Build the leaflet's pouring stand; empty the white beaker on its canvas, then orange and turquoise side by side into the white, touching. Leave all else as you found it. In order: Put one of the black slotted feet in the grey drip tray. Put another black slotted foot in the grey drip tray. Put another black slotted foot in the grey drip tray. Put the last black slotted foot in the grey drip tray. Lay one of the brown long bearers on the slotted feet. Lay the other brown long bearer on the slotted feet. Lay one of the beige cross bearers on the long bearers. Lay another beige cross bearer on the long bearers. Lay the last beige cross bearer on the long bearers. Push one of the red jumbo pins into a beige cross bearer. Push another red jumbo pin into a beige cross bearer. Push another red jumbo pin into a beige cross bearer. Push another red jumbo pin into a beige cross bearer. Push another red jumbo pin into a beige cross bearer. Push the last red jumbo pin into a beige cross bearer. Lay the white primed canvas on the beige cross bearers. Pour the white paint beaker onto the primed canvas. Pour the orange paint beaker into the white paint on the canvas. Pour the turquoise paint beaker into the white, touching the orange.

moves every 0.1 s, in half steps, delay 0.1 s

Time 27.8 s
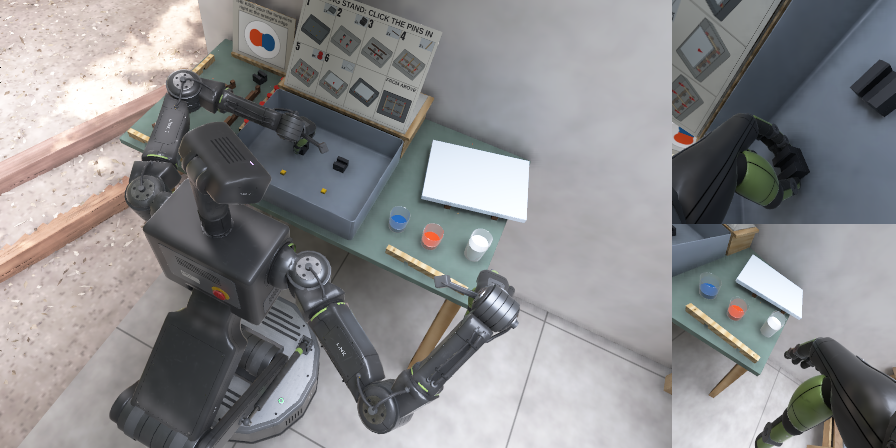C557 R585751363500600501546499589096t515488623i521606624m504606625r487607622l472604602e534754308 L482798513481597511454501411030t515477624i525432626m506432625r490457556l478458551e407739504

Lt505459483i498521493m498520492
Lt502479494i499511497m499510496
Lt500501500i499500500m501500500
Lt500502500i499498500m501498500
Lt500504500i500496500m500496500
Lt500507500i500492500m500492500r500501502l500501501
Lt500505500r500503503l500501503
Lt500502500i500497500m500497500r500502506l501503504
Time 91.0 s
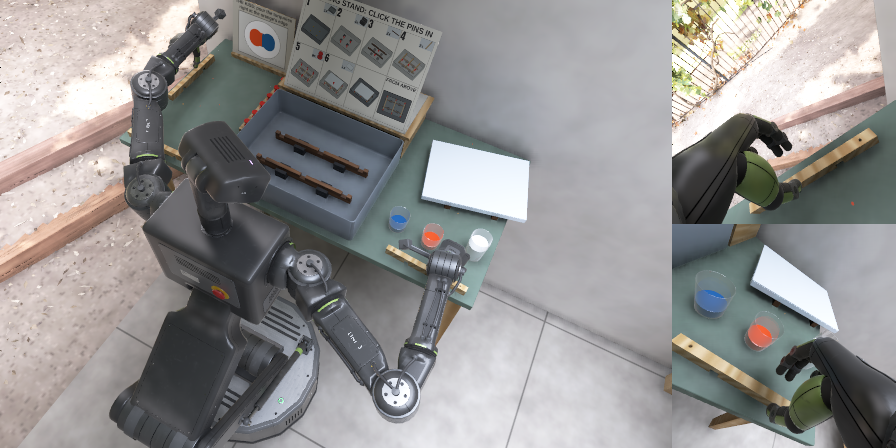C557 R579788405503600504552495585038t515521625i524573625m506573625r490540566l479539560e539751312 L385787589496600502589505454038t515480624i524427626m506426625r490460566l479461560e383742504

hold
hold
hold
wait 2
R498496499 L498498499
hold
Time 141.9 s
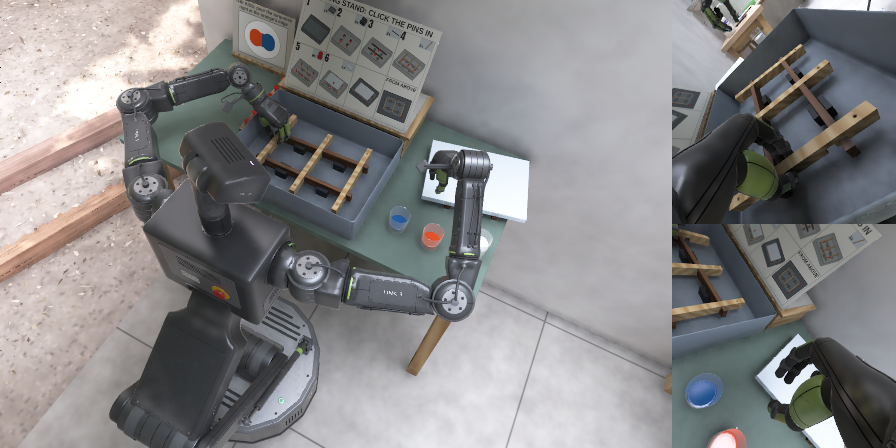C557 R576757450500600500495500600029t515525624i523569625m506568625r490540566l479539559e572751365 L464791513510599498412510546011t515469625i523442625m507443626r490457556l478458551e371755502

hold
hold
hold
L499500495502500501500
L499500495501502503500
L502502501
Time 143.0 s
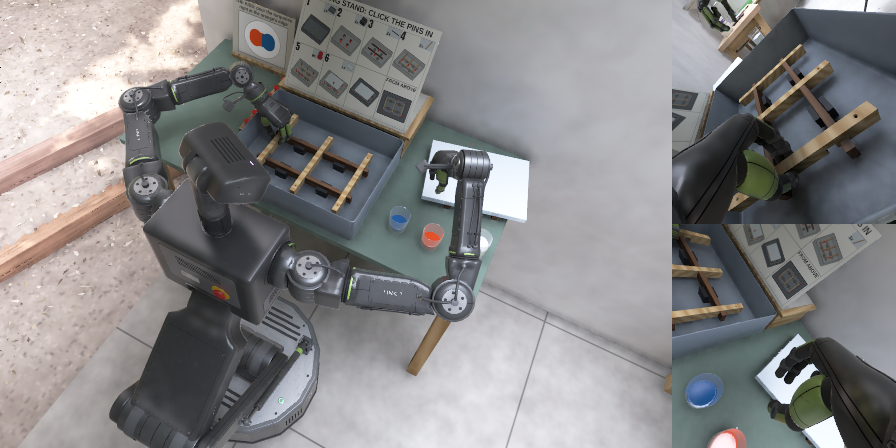C557 R576757450500600500495500600029t515525624i523569625m506568625r490540566l479539559e572751365 L464791513508600499412508547011t515469625i523443625m507443626r490457556l478458551e373754503

hold
L497500501
L498500499
L498500499
hold
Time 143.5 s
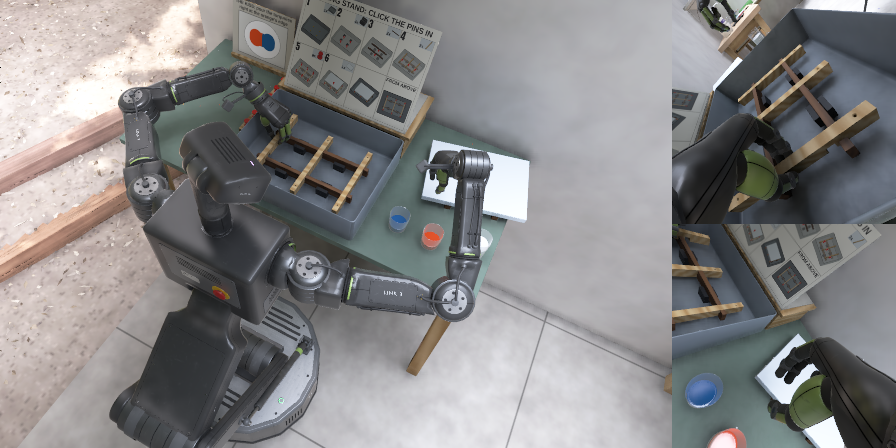C557 R576757450500600500495500600029t515525624i523569625m506568625r490540566l479539559e572751365 L464791513509600499412508547011t515469625i523443625m507443626r490457556l478458551e372755502

Lt500487496i500505498m499506497
hold
L497504501
L497508501
L498510499
L498498499
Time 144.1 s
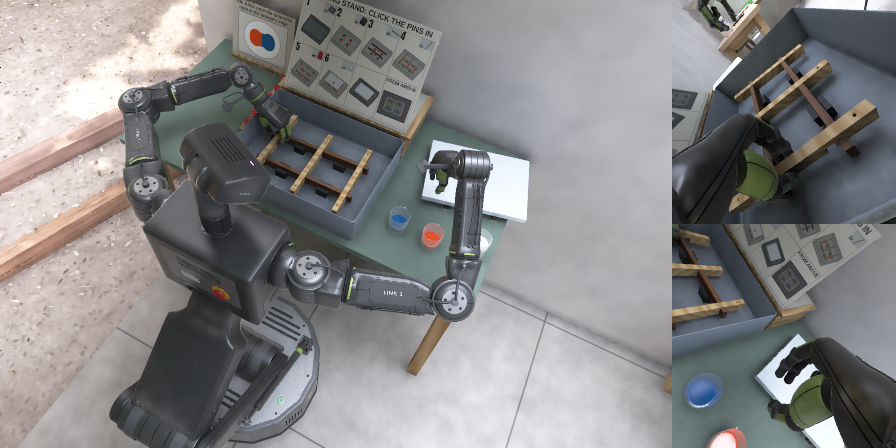C557 R576757450500600500495500600029t515525624i523569625m506568625r490540566l479539559e572751365 L464792513509600499412508547011t515469625i523443625m507443625r490457556l478458551e372755502

hold
hold
hold
hold
hold
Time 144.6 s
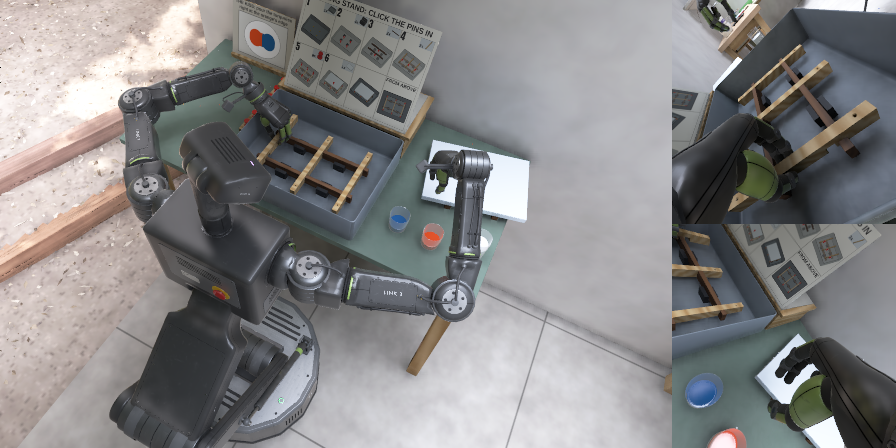C557 R576757450500600500495500600029t515525624i523569625m506568625r490540566l479539559e572751365 L464791513509600499412508547011t515469624i523442625m507443625r490457556l478458551e372755502

L496500495502500501500
L494498494503500502500
L498498499
L502500504
L503500502
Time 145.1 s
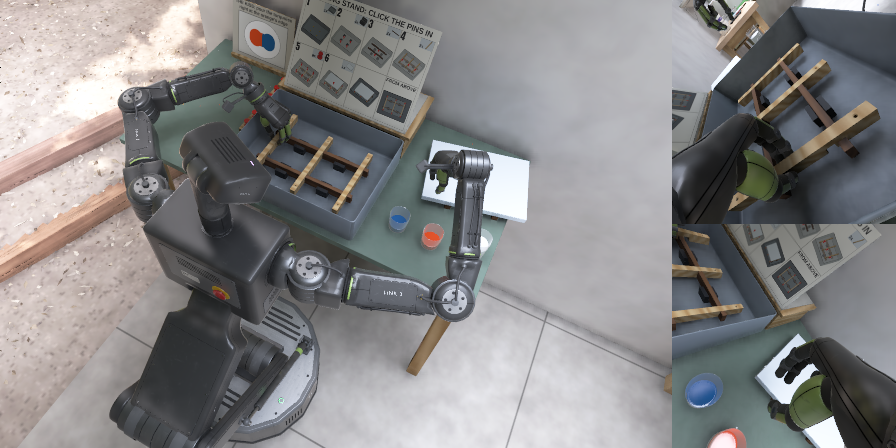C557 R576757450500600500495500600029t515525624i523569625m506568625r490540566l479539559e572751365 L464791513507600500412506547011t515469624i524442625m507443626r490457556l478458551e373754503

L499500497
L494500499
L490500501
hold
L498500499
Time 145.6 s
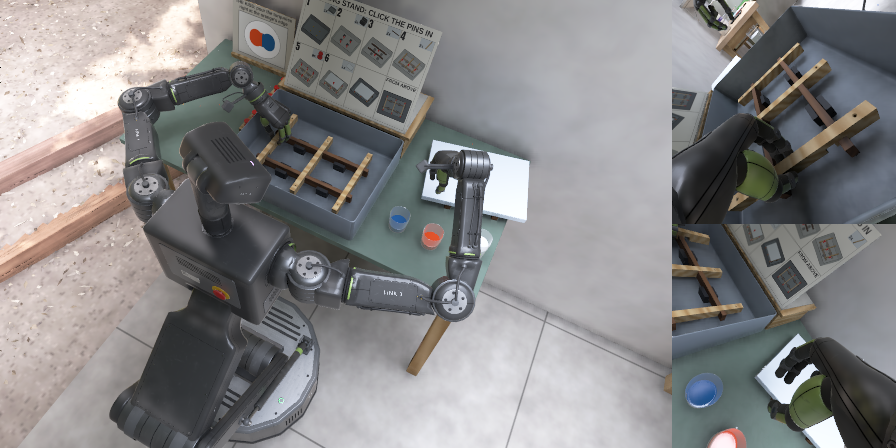C557 R576757450500600500495500600029t515525624i523569625m506568625r490540566l479539559e572751365 L464791513508600500412507547011t515469624i524442625m507443626r490457556l478458551e372754502

hold
hold
hold
L498502499
L498508499
L498512499
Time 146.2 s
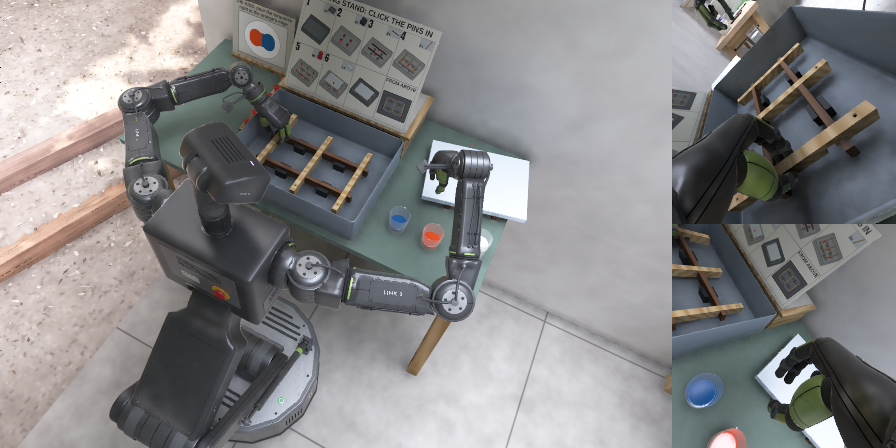C557 R576757450500600500495500600029t515525624i523569625m506568625r490540566l479539559e572751365 L464792513508600500412507547011t515469624i524442625m507443625r490457556l478458551e372755502

L498496499
hold
hold
hold
hold
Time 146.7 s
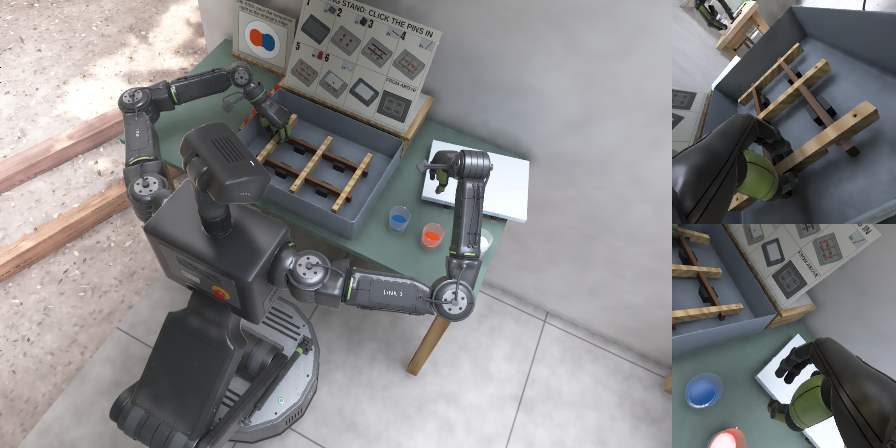C557 R576757450500600500495500600029t515525624i523569625m506568625r490540566l479539559e572751365 L464791513507600500412507547011t515469624i524442625m507443626r490457556l478458551e372755502

hold
L499500495
L497502494502500501500
L500502500
L505502507
L505502503t502487496m500505498
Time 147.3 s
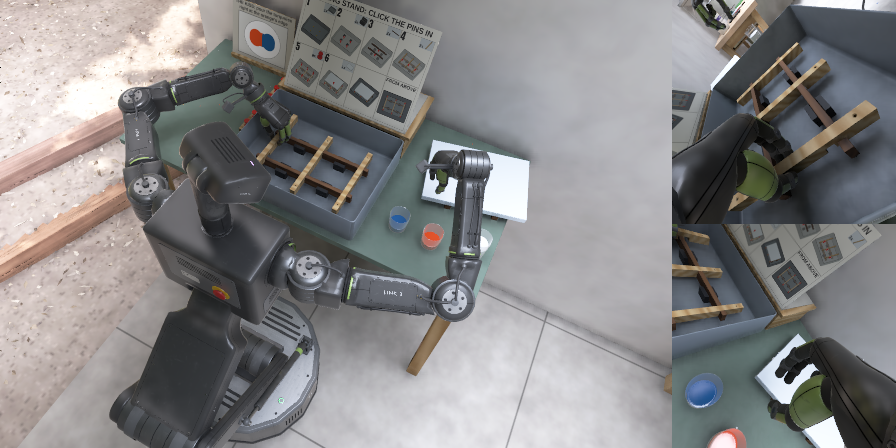C557 R576757450500600500495500600029t515525624i523569625m506568625r490540566l479539559e572751365 L464791513507600501412506547011t515469624i524442625m507443625r490457556l478458551e373755503

L500502496
L495502497
L489502503
L492502502
L498500499
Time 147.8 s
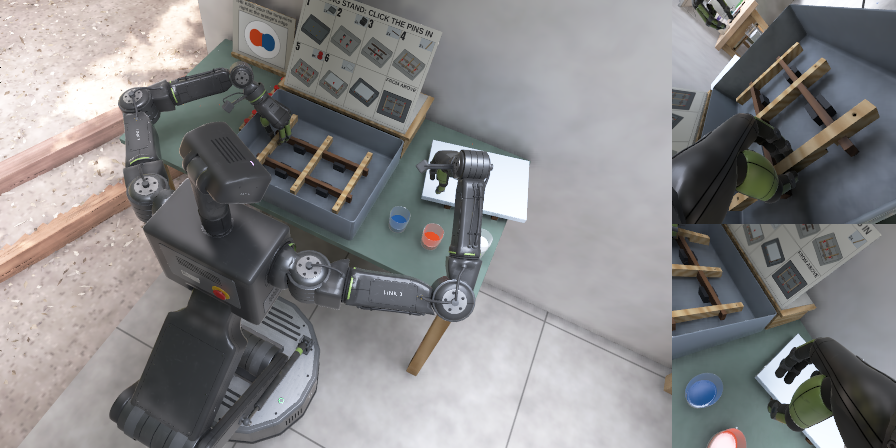C557 R576757450500600500495500600029t515525624i523569625m506568625r490540566l479539559e572751365 L464792513507600501412506547011t515468624i524442625m507442626r490457556l478458551e372755502

hold
hold
L498502499
hold
hold
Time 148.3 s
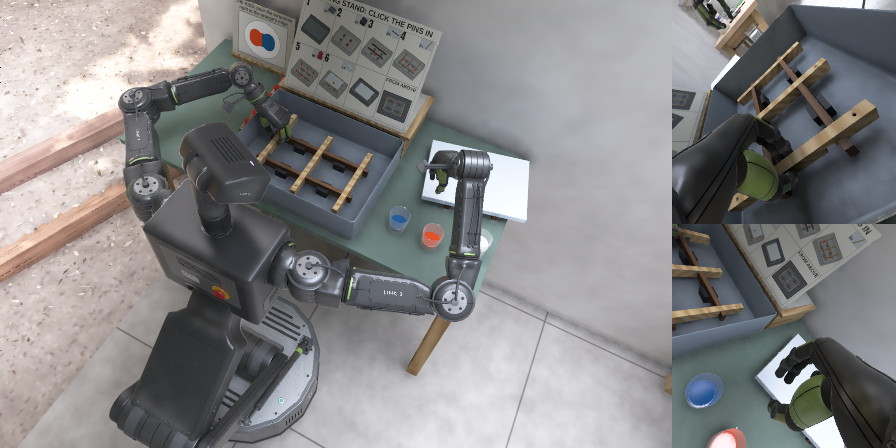C557 R576757450500600500495500600029t515525624i523569625m506568625r490540566l479539559e572751365 L464791513507600501412506547011t515469624i524442625m507442626r490457556l478458551e372755502

L498504499
L498508499
L498512499
L498512499
L498496499
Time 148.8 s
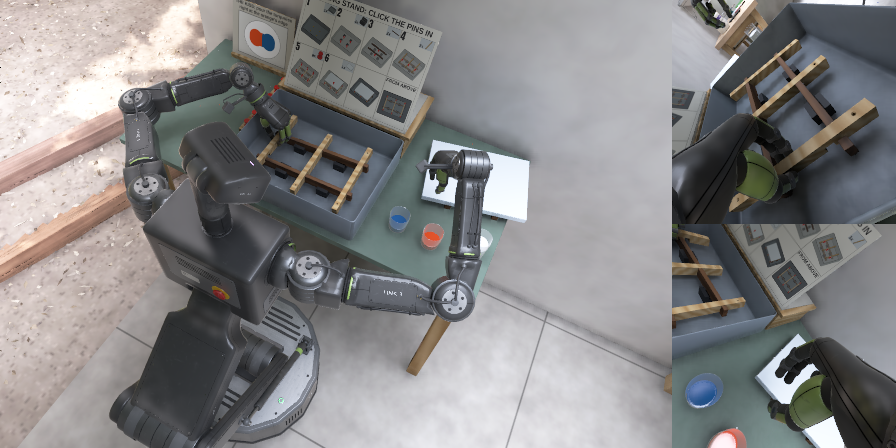C557 R576757450500600500495500600029t515525624i523569625m506568625r490540566l479539559e572751365 L464793513507600501412506547011t515469624i524442625m507443626r490457556l478458551e372755502

hold
hold
hold
hold
hold
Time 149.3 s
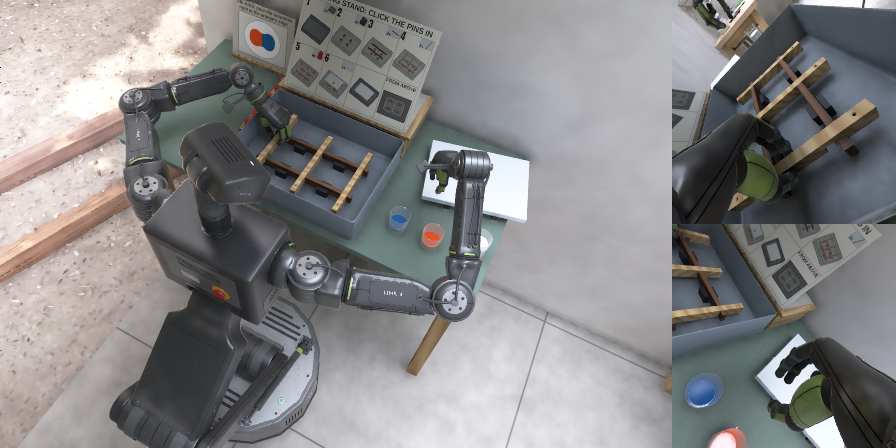C557 R576757450500600500495500600029t515525624i523569625m506568625r490540566l479539559e572751365 L464792513507600501412506547011t515468624i524442625m507442626r490457556l478458551e372755503

L498498499
L499494497502502501500
L495494493
L493494489
L491494488
